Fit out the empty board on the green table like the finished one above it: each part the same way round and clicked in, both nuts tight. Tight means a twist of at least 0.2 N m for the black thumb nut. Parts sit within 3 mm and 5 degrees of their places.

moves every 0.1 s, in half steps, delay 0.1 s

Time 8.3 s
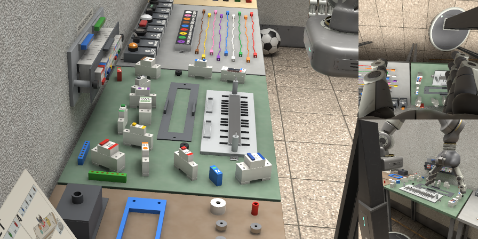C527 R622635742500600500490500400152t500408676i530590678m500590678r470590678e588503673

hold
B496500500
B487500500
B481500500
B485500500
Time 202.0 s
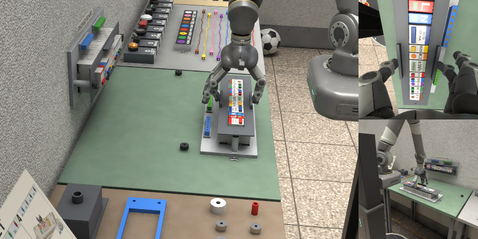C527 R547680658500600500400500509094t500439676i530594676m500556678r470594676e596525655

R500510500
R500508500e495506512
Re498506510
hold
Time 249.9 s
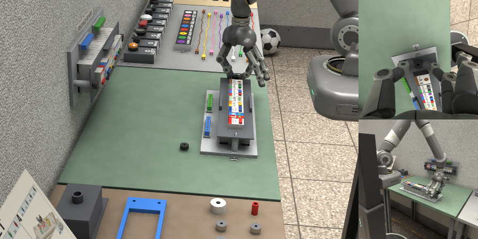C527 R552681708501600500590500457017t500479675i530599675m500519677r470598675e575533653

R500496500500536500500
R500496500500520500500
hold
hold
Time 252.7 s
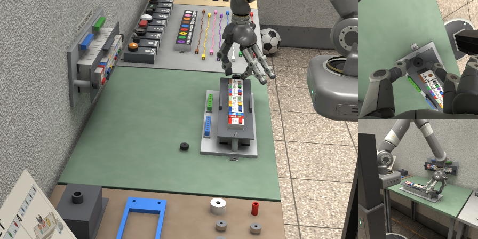C527 R552676707500600500579500439036t500469676i530623659m500528678r470623659e575531649

R475444449500462500500
R469462436500444498500
R469482434500432498500
R471496436500426500500
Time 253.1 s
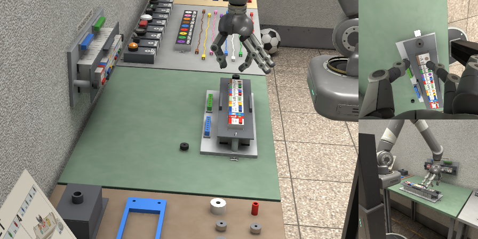C527 R547668696501600501595499468040t500467676i530623659m500530678r470623659e582526641

R471500442498426500500
R475504445498428500500
R475506447500428500500
R475506449500428500500
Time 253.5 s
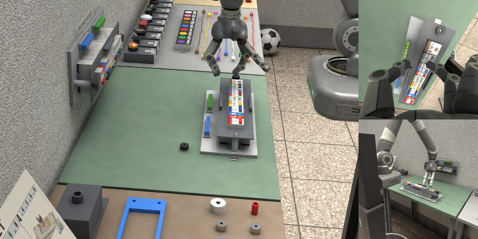C527 R540669682501600501595499532040t500467676i530623659m500530678r470623659e586524637

R476506451498428500500
R478506453498428500500
R478506453498428500500
R478506453498428500500
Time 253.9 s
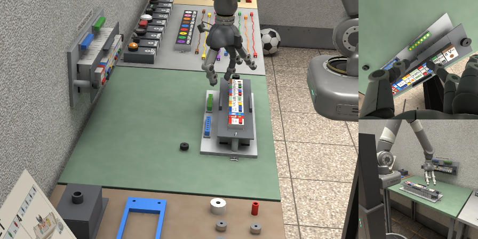C527 R535670672501600501568499574040t500467676i530623659m500531678r470623659e586523636

R478506453500426500500
R478506455500426500500
R478506455498428500500
R478508455498428500500e496502510
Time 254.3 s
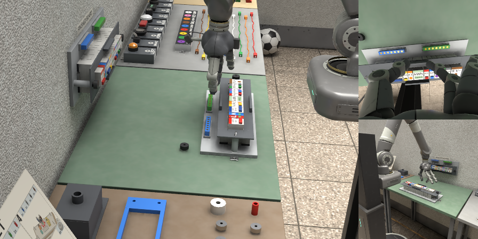C527 R530671662500600501516499599040t500467676i530623659m500531678r470623659e585524635

R478508455498428500500
R478506455498428500500
R478506453498428500500
R478506453498428500500
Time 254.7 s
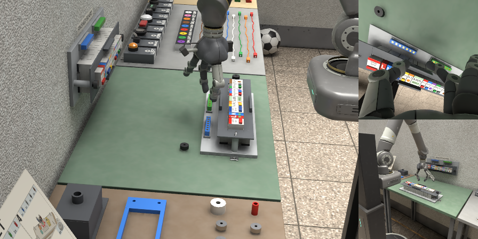C527 R525673650500600501454500589040t500467676i530623659m500531678r470623659e582525636

R478506453500428502500
R478506453500428502500
R477508449498428500500
R475510449498428498500
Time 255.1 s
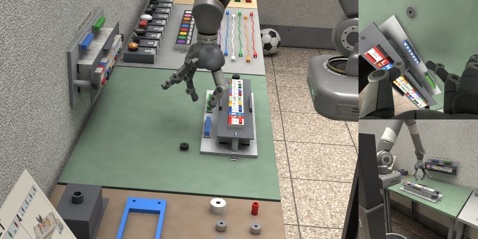C527 R520674641500600500417499556040t500467676i530623659m500531678r470623659e580526636

R475510447500428500500
R473512443500428500500
R471518436500428500500
R467530432498428500500
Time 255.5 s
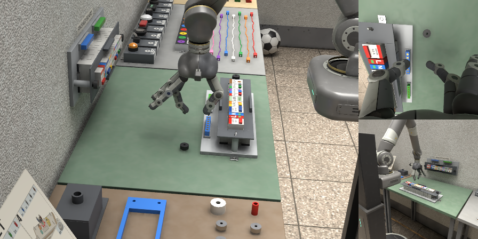C527 R514677628500600501400500502040t500467676i530623659m500531678r470623659e574529636

R466540428498434500500
R473548443500454500500
R482550461500476502500
R491538482
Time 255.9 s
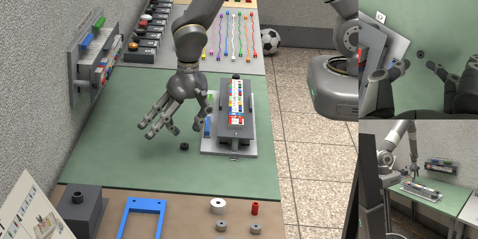C527 R508687614501600501408501460040t500467676i530623659m500531678r470623659e563536635

R498520496
R500508500500500500500
hold
hold
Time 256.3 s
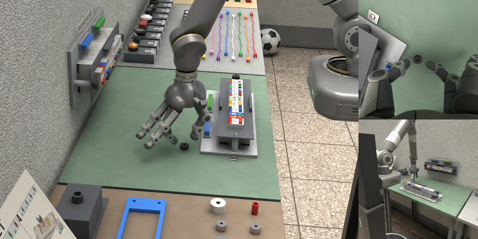C527 R507691613501600500409501458040t500467676i530623659m500531678r470623659e558540633

hold
R502512500500500502500
R502524500
R500526500498500502500
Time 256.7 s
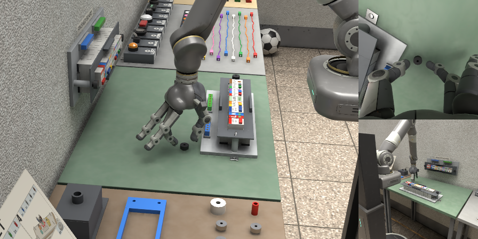C527 R507693613500600500409500458040t500467676i530623659m500531678r470623659e557540633

R500520502t500504500i500502498m500496500
R502512502t500505500
R500506498t500505500m500496500
Rt500503499i500502498m500495499r500501499
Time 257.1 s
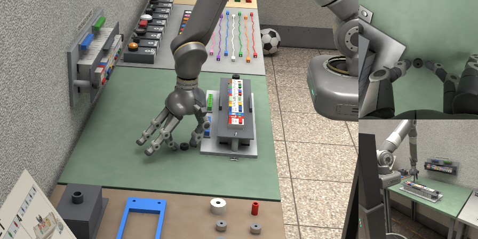C527 R507697613499600499409499458033t500471676i530622659m500527678r470623659e554543633

R500500500t500512496i500499500m500482494r500498501
Rt500516495i500495504m500476491r500494505
Rt500522492i500494505m500470486r500493506
R500498500t500524490i500495504m500466483r500494504
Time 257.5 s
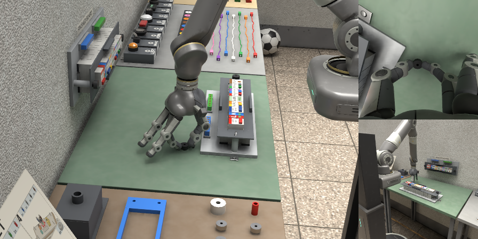C527 R507697613499600499409499458018t500477674i530615666m500518675r470615665e554543633

R500490500i500496503r500495504
R500482500t500524490i500496503m500465483r500495503
R500472500i500496503r500493504
R502468500m500465482
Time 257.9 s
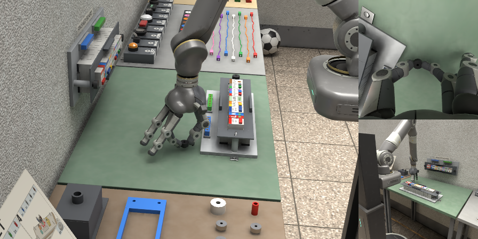C527 R507693613499600499409499458017t500478674i530610669m500518676r470608670e557540633

R500474502r500493504
R500486500r500493504
hold
hold
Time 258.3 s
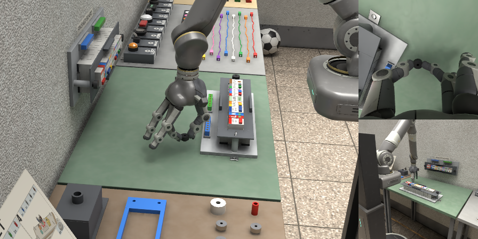C527 R507689613499600499409499458017t500478674i530609670m500518676r470600674e559538634

hold
R504484500
R514468499
R542452496500496500500
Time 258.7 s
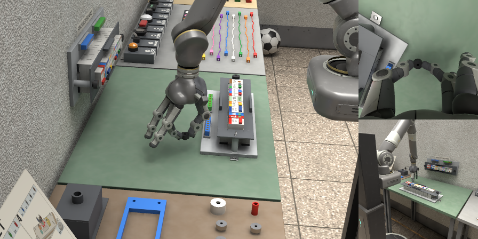C527 R508687613499600499409499458017t500478674i530609670m500518676r470599675e560538634

R571444491500490500500
R593446487500484500500
R605456487500480500500
R607472487500478500500
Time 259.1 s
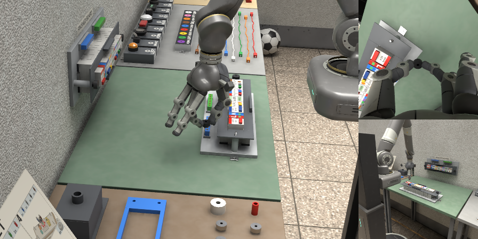C527 R528674610498600499415498448017t500478674i530609670m500518676r470599675e582524631

R599488487500480498500
R567506491
R530518495498496498500
R510518498
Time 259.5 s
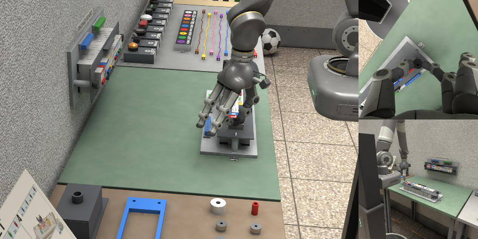C527 R543674608498600499420498440017t500478674i530609670m500518676r470599675e592521628

R504512500
hold
hold
hold
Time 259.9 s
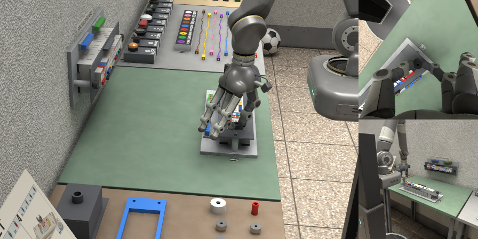C527 R543676608499600499420498440017t500478674i530609670m500518676r470599675e589521629

hold
R500506500
R500512500502500500500
R500512500
R500510500e486506507
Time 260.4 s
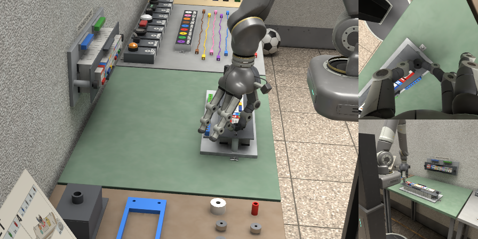C527 R543678608499600499420499440017t500478674i530609670m500518676r470599675e588522629

R502510500
R500512502500506500500
R500508500500540500500
R500504500500578500500
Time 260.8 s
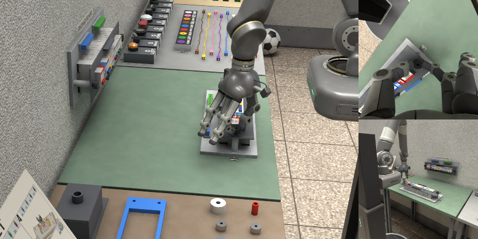C527 R543680608499600500419499441017t500478674i530609670m500518676r470599675e584523630

R500502500500594500500
R500502500500598500500
R500502502500598500500
R500502502500594502500
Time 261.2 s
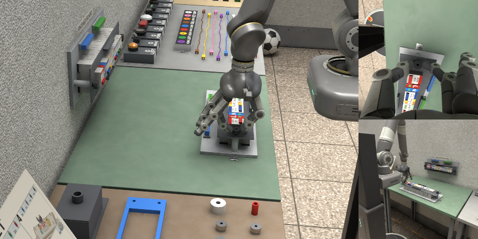C527 R543680608499600500400499504017t500478674i530609670m500518676r470599675e585523625

R500502500500576500500
R500502500500552500500
R500502500500528500500
hold
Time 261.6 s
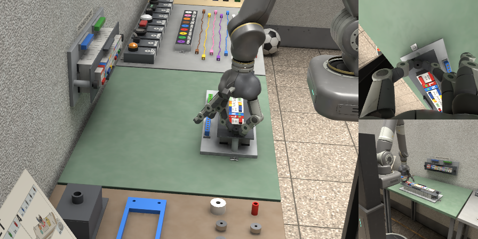C527 R543680608499600501419498558017t500478674i530609670m500518676r470599675e586523621

hold
Rt500518493m500472487r500499500
Rt500506498m500490497
Rt500499500m500501500r500501500
Rt500498500m500502500r500501500
Rt500498500m500502500
hold
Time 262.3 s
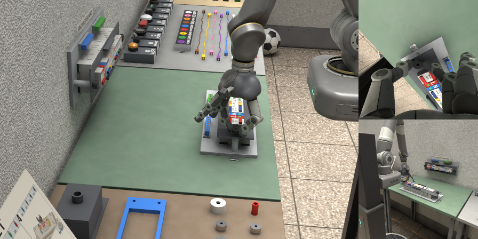C527 R543680608499600501421498561022t500475674i530609670m500521676r470599675e586523621

R500498500
R500486500
R500474500500494500500
R500478502500458500500
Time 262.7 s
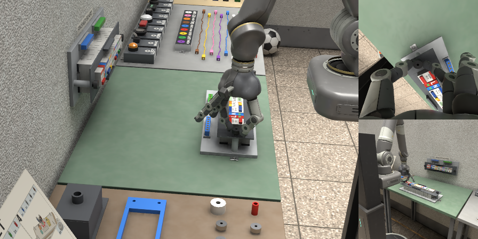C527 R543679608499600501421499561024t500474675i530609670m500521676r470599675e587522621

R500490502500420500500t500500502i500516487m500500502r500526482
R500496500500404498500t500502502m500499502
R500496500500400498500t500503501m500498501
R500496500500398500500t500505500m500496500
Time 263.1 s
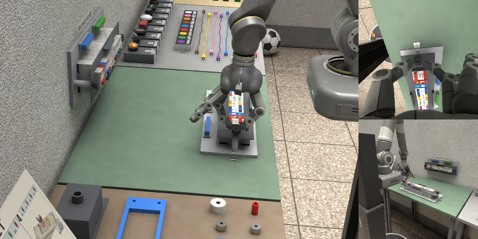C527 R543676608499600500401499515024t500474676i530620661m500522678r470618663e590521624

R502496500500398500500t500506498i500500499m500491497r500502498
R502498500500398498500t500503500i500500499m500498500r500502498
R500498500500398498500t500508497i500498502m500490496r500500499
R498498500500398500500t500500501i500502499m500503502r500502498
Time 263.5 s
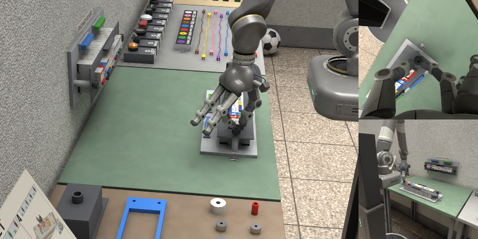C527 R544675608499600500420499440012t500480675i530623658m500515677r470622659e590521627

R500500500500398500500t500499501r500504496
R502502500500398498500m500506502r500503497e491506528
R500502500500398498500r500503497
R500502502500398500500m500501500
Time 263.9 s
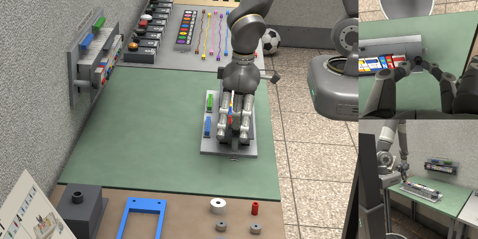C527 R544675608500600499488499401013t500481676i530625656m500517678r470621661e589522632

R502502500500400502500r500503497
R502502500500400502500
R500504500502398500500r500503497
R500504500502398500500r500506494
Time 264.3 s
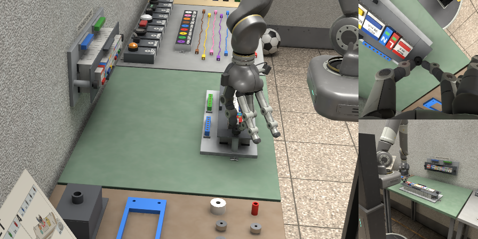C527 R544676608500600500562500421014t500480676i530625657m500518678r470618662e588523637

R500504500500404500500
R502510500500442500500
R500514500500492500500
R500510498500546500500
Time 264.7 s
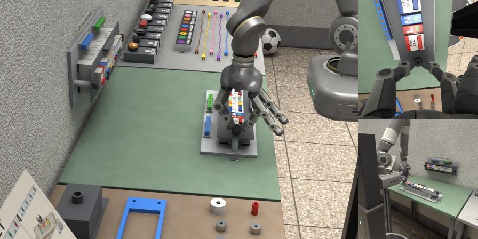C527 R544678608500600500597500475014t500481676i530625657m500518678r470619662e584525643

R500508498500588500500
R500508498500606500500t500498501m500499500
R500506500500612500500
R500506500498612500500
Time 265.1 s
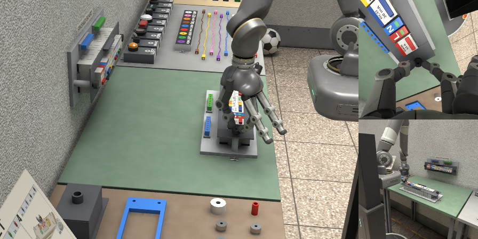C527 R544678608499600500570501429015t500481675i530625657m500519678r470619662e585524638

R498506500498612500500
R498506500500612500500t500498501m500498500
R498506500500610500500
R498506500498610500500
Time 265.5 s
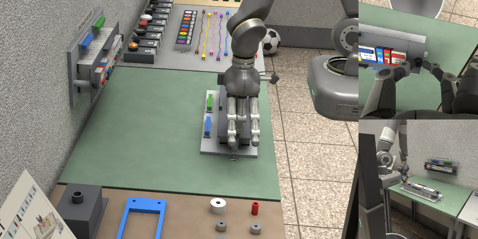C527 R544678608500600500493500400015t500481675i530625657m500519678r470619662e586523631

R498506502498612500500t500498501
R500506502500612500500m500498500
R500506502500610500500
R500506502500610500500m500497500
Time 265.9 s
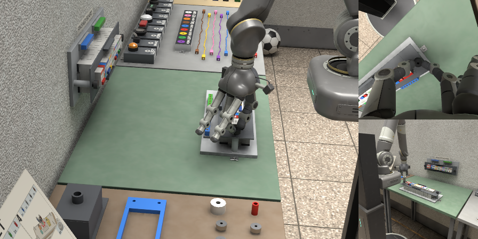C527 R544678608500600500421500439015t500480675i530625657m500519678r470619662e587522626

R500506504500612500500
R500506504500612502500t500497502
R502508502500612502500
R502508502498610500500
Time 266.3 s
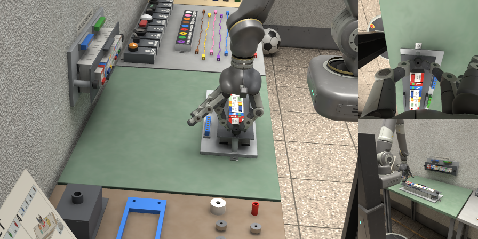C527 R543678608500600500402500518016t500480676i530625657m500519679r470619662e588522622

R502504502498606500500
R502496500500578500500t500501500m500496499
R502488500500544500500t500502499
R500488500500518500500m500496498
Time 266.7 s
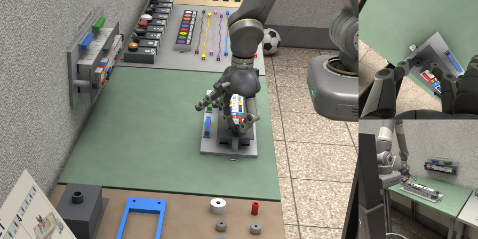C527 R544678609500600500442500581019t500477677i530625657m500519679r470619662e590521618

Rt500502499
Rm500501500
Rm500503501
R500500500500496500500
